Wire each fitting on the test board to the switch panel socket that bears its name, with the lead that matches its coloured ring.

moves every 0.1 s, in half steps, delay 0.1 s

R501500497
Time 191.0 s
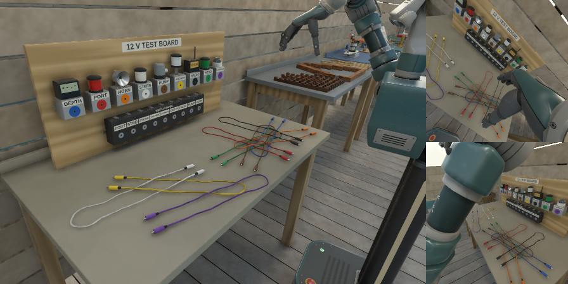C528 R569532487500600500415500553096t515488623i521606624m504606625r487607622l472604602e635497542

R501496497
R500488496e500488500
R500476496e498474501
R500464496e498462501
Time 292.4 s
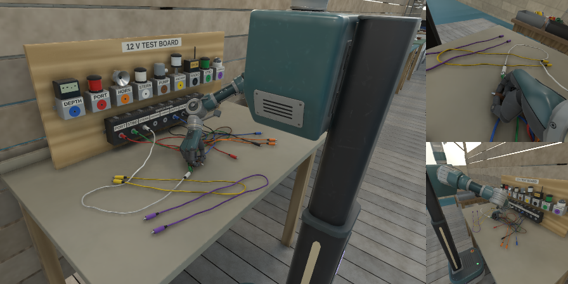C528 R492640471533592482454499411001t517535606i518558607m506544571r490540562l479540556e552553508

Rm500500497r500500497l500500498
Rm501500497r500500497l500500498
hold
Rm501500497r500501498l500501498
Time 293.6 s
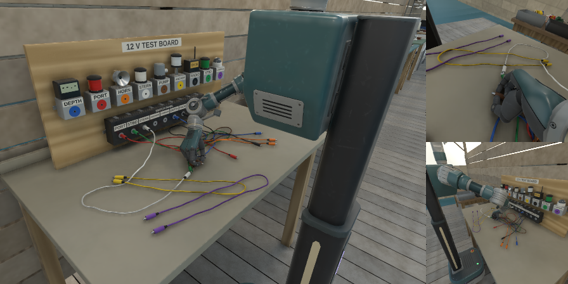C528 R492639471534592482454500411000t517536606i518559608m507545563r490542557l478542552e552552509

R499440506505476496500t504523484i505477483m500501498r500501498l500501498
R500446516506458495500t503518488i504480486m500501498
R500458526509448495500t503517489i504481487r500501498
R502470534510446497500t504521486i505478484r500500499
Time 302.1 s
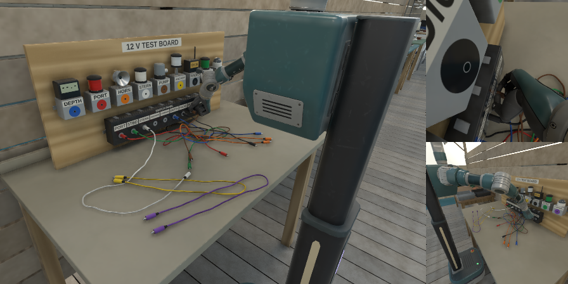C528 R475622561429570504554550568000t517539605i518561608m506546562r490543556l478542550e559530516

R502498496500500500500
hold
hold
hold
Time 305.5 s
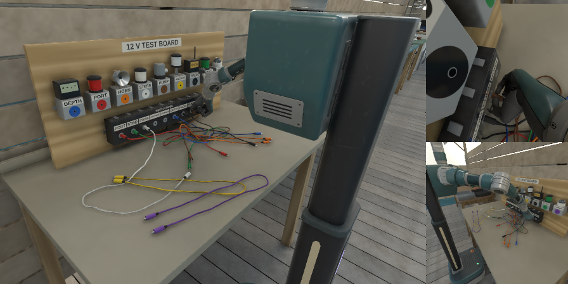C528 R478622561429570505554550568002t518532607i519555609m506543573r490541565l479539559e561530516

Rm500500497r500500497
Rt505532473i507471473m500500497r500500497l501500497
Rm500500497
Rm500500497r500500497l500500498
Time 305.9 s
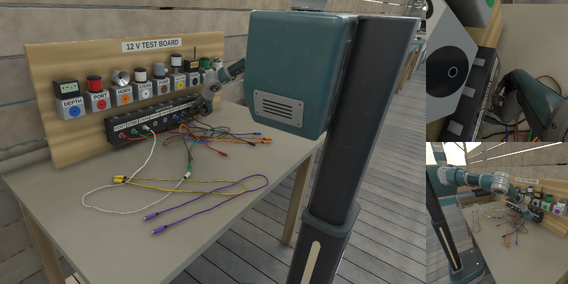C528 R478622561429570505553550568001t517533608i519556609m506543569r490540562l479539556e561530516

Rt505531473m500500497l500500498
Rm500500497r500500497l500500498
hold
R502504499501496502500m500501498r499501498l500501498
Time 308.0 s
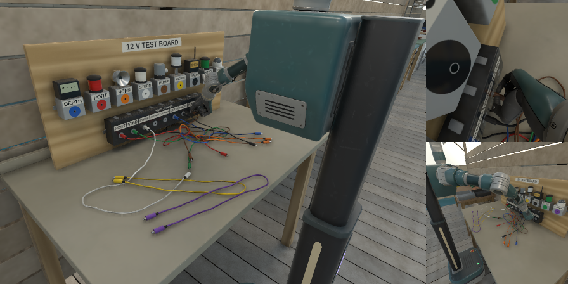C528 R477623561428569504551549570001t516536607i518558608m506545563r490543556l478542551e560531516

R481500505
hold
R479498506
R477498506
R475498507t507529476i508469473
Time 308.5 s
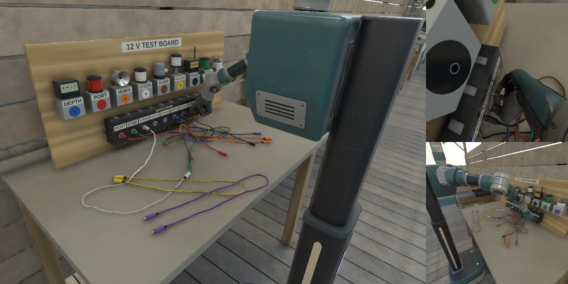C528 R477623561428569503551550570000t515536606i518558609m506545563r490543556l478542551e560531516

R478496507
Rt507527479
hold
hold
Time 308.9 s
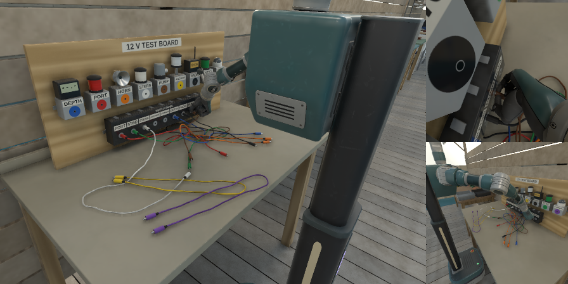C528 R476623562428569503551550570000t515537604i518558609m506545563r490543556l478542551e559531515

R483494511
R488492514
R487492516
R484492515
hold
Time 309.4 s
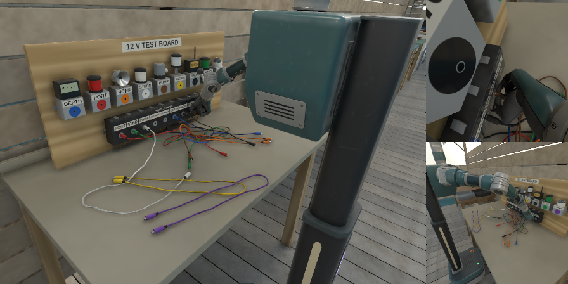C528 R475623562428569503551550570000t514537604i518558609m506545563r490543556l478542551e559531515

R481492515
hold
hold
R492494512
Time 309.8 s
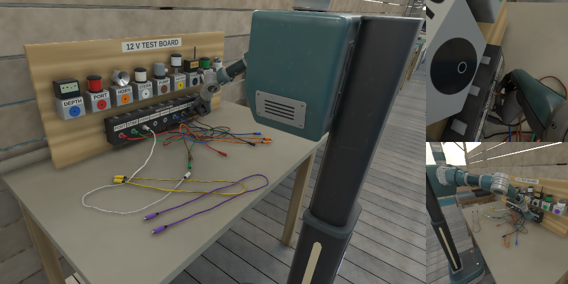C528 R475623562428570503551550570000t514537604i518558608m506545563r490543556l478542551e558531515

R500496510
R506500508
R512502506
R511502504
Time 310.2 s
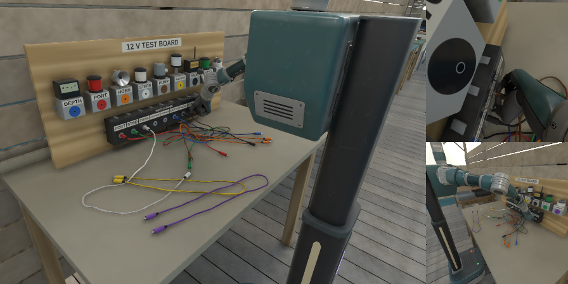C528 R475623562428569503550550571000t514537605i518558608m506545563r490543556l478542551e559531516

hold
hold
R508502504499504498500
R507500502498508497500
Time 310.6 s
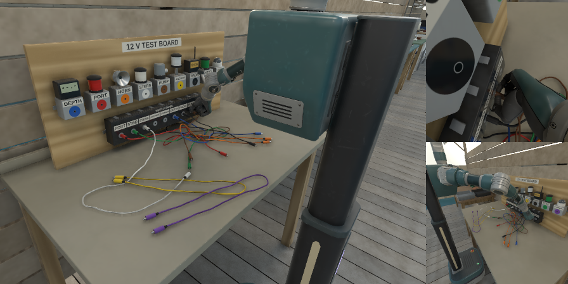C528 R476623562428569502550550571000t515537605i518558608m506545563r490543556l478542551e560531516

R504500505
R501498504
R498498507
R496496508
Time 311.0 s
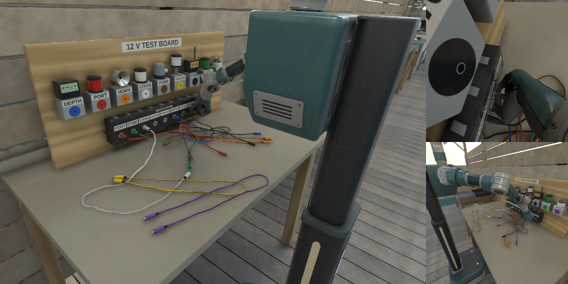C528 R476623562429570504553550569000t515537605i518558608m506545563r490543556l478542551e559531516

hold
R497496510
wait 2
R495496507
R494496505
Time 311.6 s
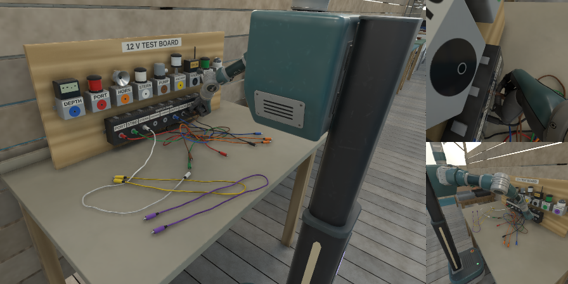C528 R476623562429570504553550568000t514537605i518558608m506545563r490543556l478542551e559531515

R489494506
R488494507
R483492508
R482492509
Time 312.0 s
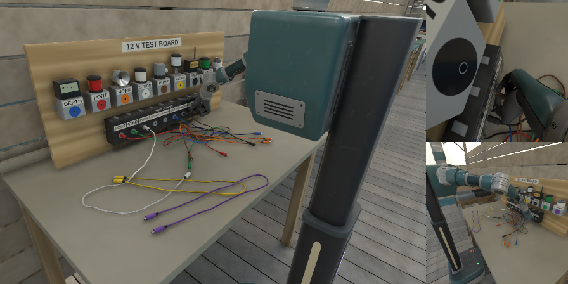C528 R475623562429571504554550568000t514537605i518558608m506545563r490543556l478542551e558531515

R482492509501500502500
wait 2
R482492507
R479490506
hold
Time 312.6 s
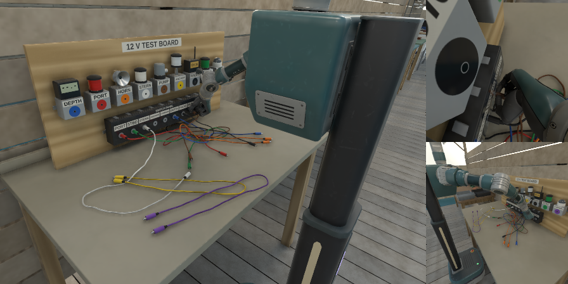C528 R475623562430571505554549568000t514537604i518558608m506545563r490543556l478542551e558531515

R477490506
R475490507
hold
R473490508
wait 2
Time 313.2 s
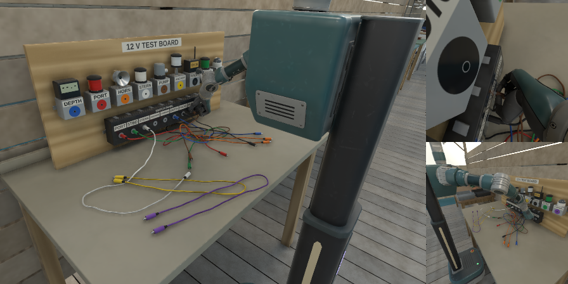C528 R475623562430571505555549568000t514538604i518559608m506545563r490543556l478542551e557531515

hold
R475488507
R473488508
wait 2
R472488510
hold
R473490511
R473488511
R473486511
R471486508
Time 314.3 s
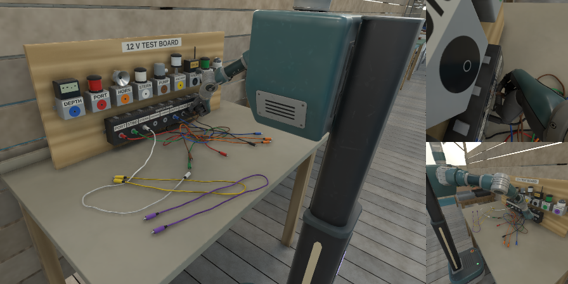C528 R475623562430571505555549568000t513538604i518560608m506545563r490543556l478542551e557532515

R469486506
R469488506
R471490508
R472490510
hold
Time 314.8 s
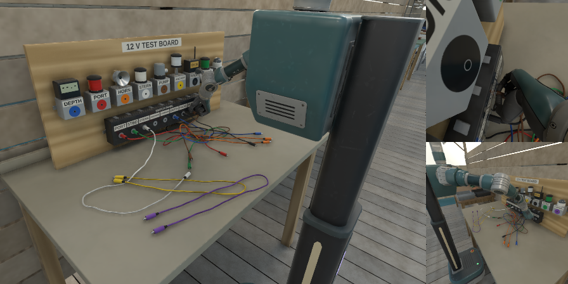C528 R475623562430571505555549567000t513539604i518560608m506545563r490543556l478542551e557531515

R472488510
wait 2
R481492508e492492499
R491494505
R498496501
R504500499
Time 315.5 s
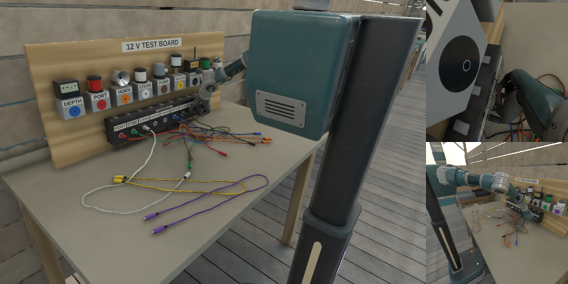C528 R475623562429571505554550568000t514539604i518560608m506545563r490543556l478542551e557530515

R503500498
hold
hold
R502498496 B500500500
R503498498
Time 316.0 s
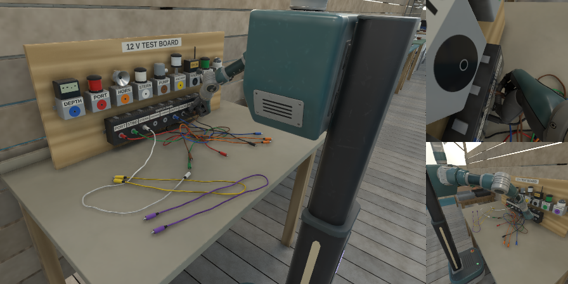C528 R475623561429570504553550569000t515539604i518560608m506545563r490543556l478542551e558530516

hold
hold
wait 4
Rt505519487i506475484
Rt501506497i501491497
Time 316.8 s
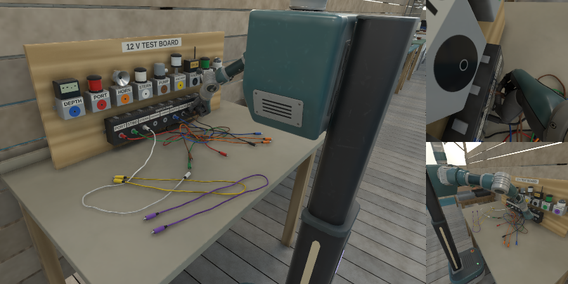C528 R475623561429570504553550569000t515539604i518560608m506545563r490543556l478542551e559530516

Rt500499500i500501500
R499498496t500500499
Rt500499499i500503499
Rt500499500i500503500
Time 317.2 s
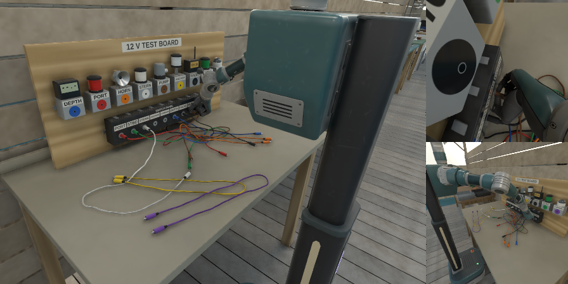C528 R476623562429570504553550568002t515536605i518561608m506545563r490543556l478542551e559530516

Rt500497500i499504500
Rt500497500
Ri500501500
Rt501498501i500499500m500499505r500499504l500500502
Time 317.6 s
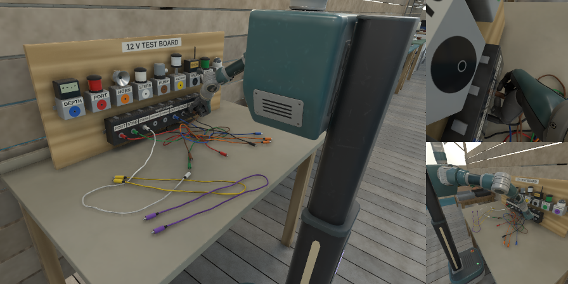C528 R475623561429570504553550568006t515533604i517564608m506545563r490543556l478542551e559530516

R502498496t502498502m500498507l501498505
R511500494m500498508r500497504l501496505
R518500491m500500506r500499505l501498505
R521502488m500500503r500499505
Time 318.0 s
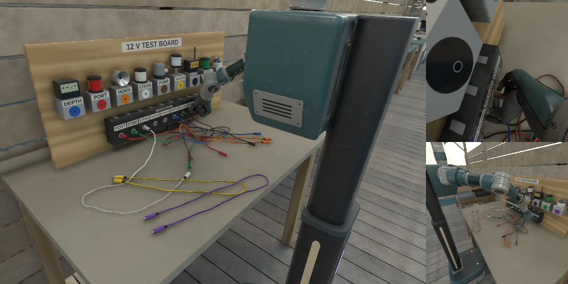C528 R477623561429570504553550569007t517531606i518564608m506543571r490540561l479539556e560530516

R519500488m500501502l500500502
R513500490l500500501
hold
Rt500501499
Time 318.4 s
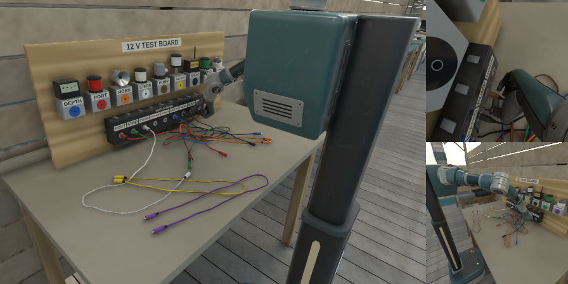C528 R480623559429570504553550569008t517530607i518564608m506544573r490540565l479539558e563530516

Ri500496500m500500501r500500501l500500501
Ri501495500
Ri501495500
Ri501495500
Ri500495500
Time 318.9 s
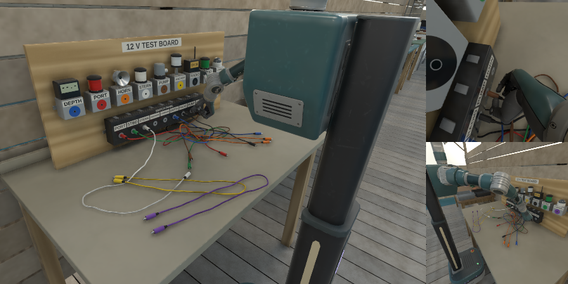C528 R480624559429570504553550569006t517530606i518560608m507544574r490540566l478539559e563530516

Ri500495500
hold
Rt501514494i502489492m500500498r500500498l501500499
Rt503525486i505480483m500500497r500500497l501500497
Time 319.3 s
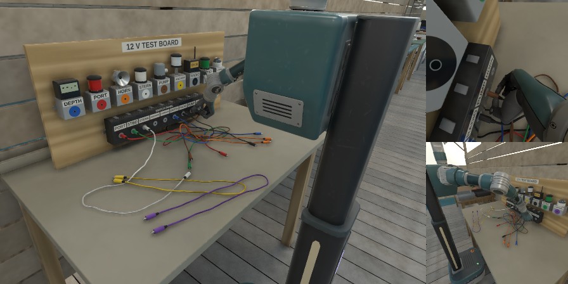C528 R480624559429570504553550569004t517530606i519554609m507544574r490540566l478539559e563530516

Rt505531478i506474474m500500497r500500497
Rt504530478m500500497r500500497l501500497
Rt506531477i507471473m500500497r500500497
Rm500500497r500500497l500500498
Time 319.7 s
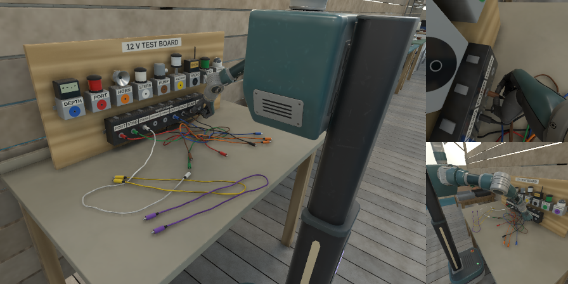C528 R480623559429570504553550568001t516534606i519556609m507544571r490540563l479539556e563530516

Rt506529477i508470472m500500497r500500497l500500498
hold
Ri508470471m500500497r500501497l500501498
hold
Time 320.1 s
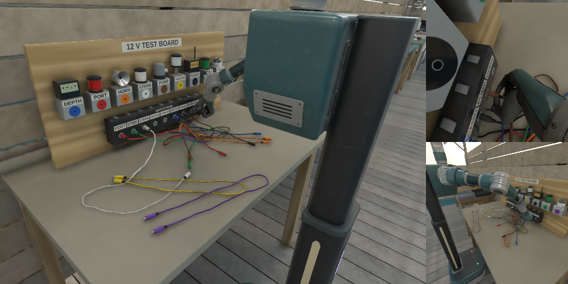C528 R479623559429570504553550569000t516535607i518556609m507544567r490540559l479539554e563530516

R502500499500502500500m500500497l500501498
R503498500
R503496500499504498500m500501498r499501499l500501499
R498494501
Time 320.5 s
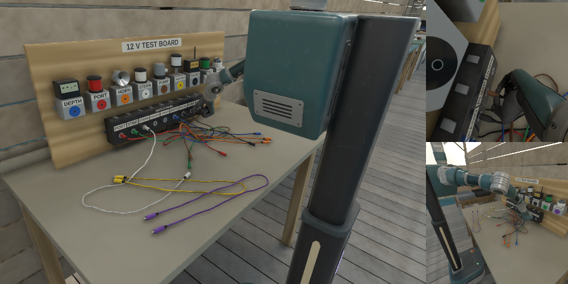C528 R479623559429570505554550568000t516535606i518556609m507544564r491541557l479540552e563530516

R494494502
R490492503r500502499l500501500
R487490506
R482490506
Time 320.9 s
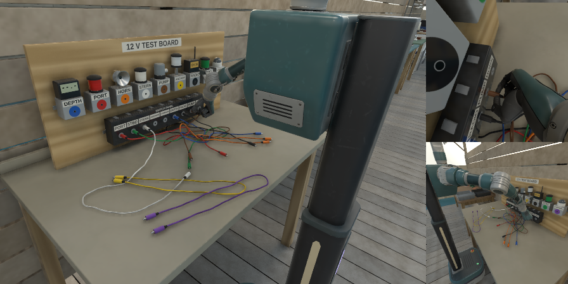C528 R479623559430571505555550567000t516536606i518557609m507545562r490542556l478541551e562530516

R481488508
R481490508
R479488509t507527480
Rt506527479i508469473
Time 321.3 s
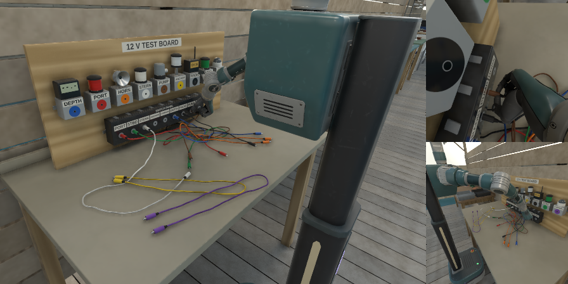C528 R478623560430571506556550566000t516537605i518558609m507545562r490543556l478542551e560530516

hold
hold
R483490508
R489492506
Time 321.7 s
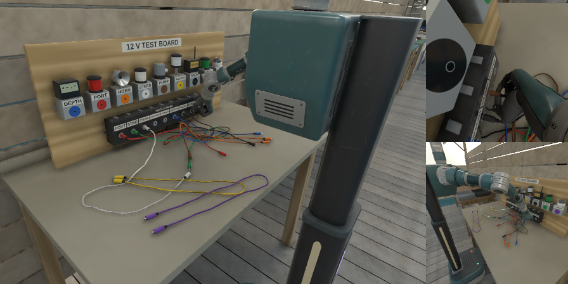C528 R478623560430571506556550566000t514537605i518558609m507545562r490543556l478542551e560530516

R496496501
R502498499
R506500498
R505500496
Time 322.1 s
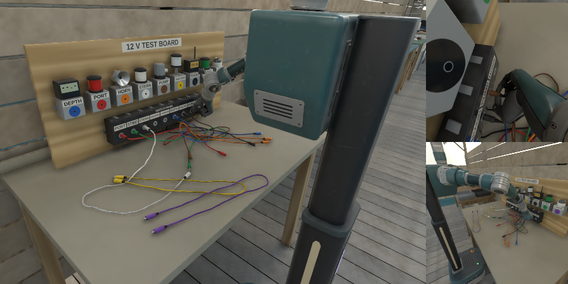C528 R478623560430571506555550567000t515537605i518558609m507545562r490543556l478542551e561530516

R505498496
hold
R503498498
Rt505521487i506475483
Rt501507496i501492496
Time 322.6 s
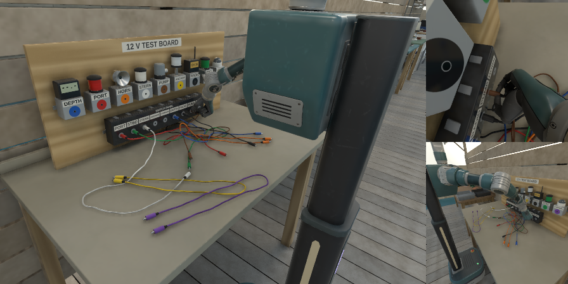C528 R478623560429571505555550567000t515537605i518558609m507545562r490543556l478542551e562530516

Rt500499500i500501500
Ri500503500
Rt500499499i500503500
Rt500498499i500503500
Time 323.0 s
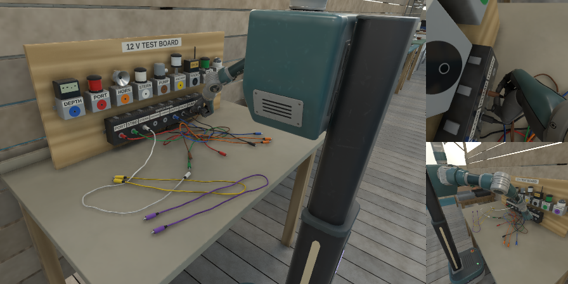C528 R479623560429571505555550567002t516535606i518559609m507545562r490543556l478542551e562530516

Rt500494500i499506499m500499502r500499502l500499501
Rt501493502m500499506r500498504l501498503
Rt501494500r500499503l501498506
Rt502498500i500501499m500500506r500499506l500499504
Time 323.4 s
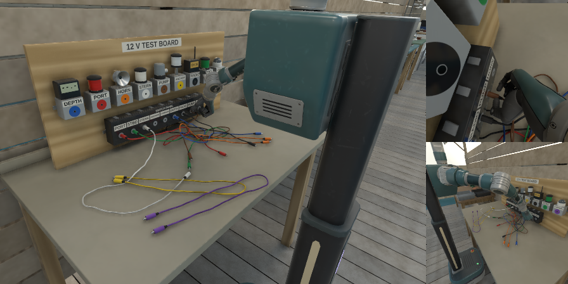C528 R479623560429571506555550567010t516529606i517564609m507544565r490542558l478541552e562530516

R503494495t501499499i500503499m500500506l500500502
R521478491r500500504l500500502
R543460484i500502500r500500502
R564448465502506499500m500500501r500500502
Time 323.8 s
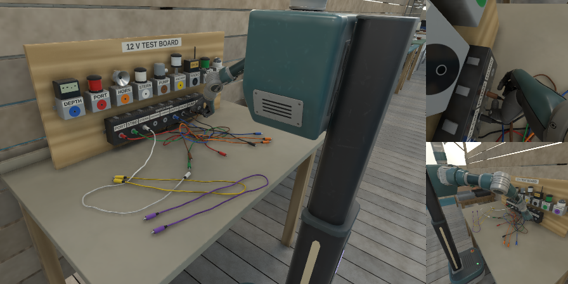C528 R481622559430571505555550567014t517526606i517567608m507544573r490541563l478540557e565529516

R573448447502516496500l501500501e573466496
R561458442501532492500e540476496
R545470444500546487500r500499501l500500501
R538478447500552484500
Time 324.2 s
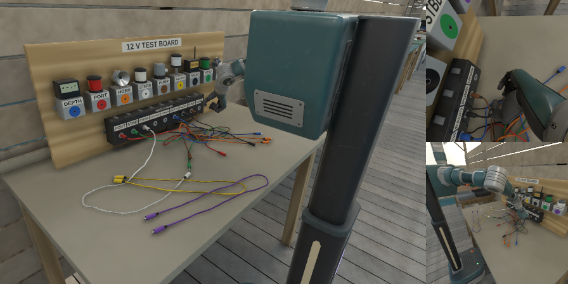C528 R494612553431572512561548563015t517526606i517568608m507544574r490541565l479540558e579523516

R538482452500552484500l500499501
R542486454499552486500
R544492455496554485500
R546498458493554485500
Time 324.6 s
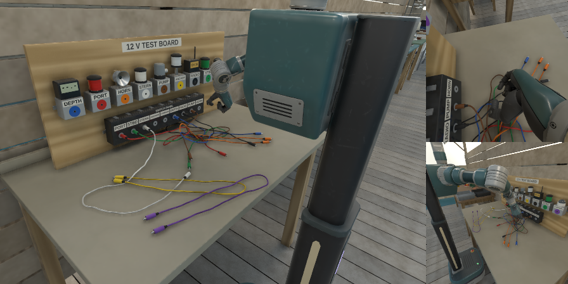C528 R504608542450579537586539532015t517526606i517568608m507544574r490540566l478539560e576522516

R546504461493554485500
R547510466492554486500
R546514468490554487500e486506501
R549518472490554487500e490508500
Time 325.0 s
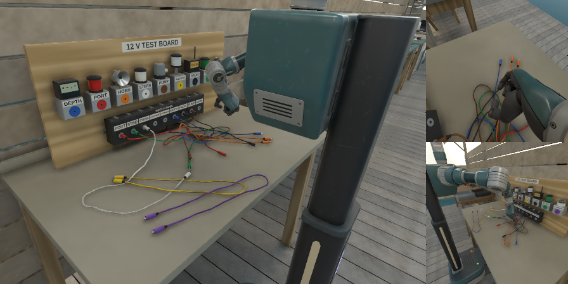C528 R515608536476584548595530494015t517526606i517568608m507544574r490540566l478539560e572524517

R547520473490552490500e497512500
R547524476488552491500e502516499
R547524478487552493500e509516498
R546524481485552494500e509516498
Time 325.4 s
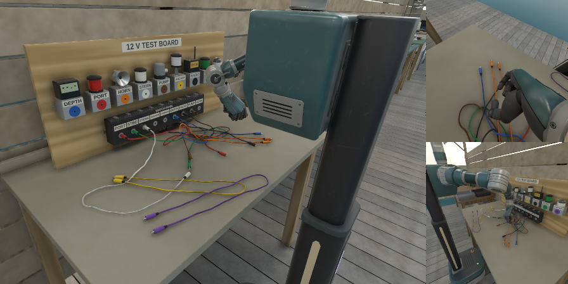C528 R526613530501589546587522457015t517526606i517568608m507544574r490540566l478539560e571526516

R546526481486552496500
R545528480488552497500
R545528480486552498500
R545528483484554500500
